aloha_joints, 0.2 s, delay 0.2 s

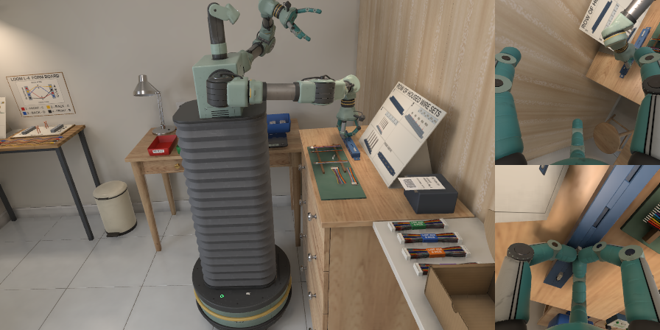R joints 85 -1 -98 62 -120 96 34, 553 56 971, 0 0 -100, -100 -1 0, 2, tips 0 -10 131, 6 6 132, -6 6 131. L joints 103 65 -38 130 -119 108 -98, 406 247 1430, 77 -40 -49, -56 -79 -25, 142, tips 0 82 147, 71 -41 147, -71 -41 147. Torso joints 466. Base. Camera 228 -1411 1588, -9 89 -45, 99 5 -9
[1.800, 1.135, -0.657, 2.267, -2.071, 1.892, -1.715, 1.00, 0.000, 0.082, 0.147, 0.071, -0.041, 0.147, -0.071, -0.041, 0.147, 1.479, -0.023, -1.710, 1.081, -2.099, 1.678, 0.597, 0.02, 0.000, -0.010, 0.131, 0.006, 0.006, 0.132, -0.006, 0.006, 0.131, 0.466, 0.000, 0.000, 0.000]

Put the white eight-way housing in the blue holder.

[1.806, 1.135, -0.655, 2.270, -2.069, 1.898, -1.713, 1.00, 0.000, 0.082, 0.147, 0.071, -0.041, 0.147, -0.071, -0.041, 0.147, 1.495, -0.016, -1.709, 1.108, -2.092, 1.693, 0.607, 0.00, 0.000, -0.001, 0.127, -0.004, -0.003, 0.123, 0.004, -0.003, 0.123, 0.466, 0.000, 0.000, 0.000]
